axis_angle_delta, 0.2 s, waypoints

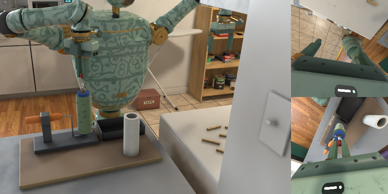R 449 -298 289, 0 -1 -100, 81 59 -1, 14. L 412 389 305, 0 0 -100, 0 -100 0, 110. Base. Camera 1393 -608 635, -78 48 -40, 51 86 4

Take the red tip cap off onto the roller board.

right position: 0.4 -1.0 0.9; rotation: -0.49 -0.68 0.55 0.4; gripper: 0.0
left position: 0.0 0.1 0.0; rotation: -0.28 -0.96 0.05 0.1
base: 0.0 0.0 0.0
